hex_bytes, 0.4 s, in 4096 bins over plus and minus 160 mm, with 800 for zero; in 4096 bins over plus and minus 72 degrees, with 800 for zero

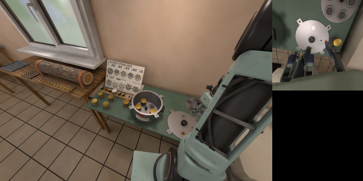R 423 541 317, -1 100 0, 100 1 9, 64. Base. Camera 724, 0 71 70, 100 0 0

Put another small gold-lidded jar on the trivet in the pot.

648C328EC7F88049E98A1800800800
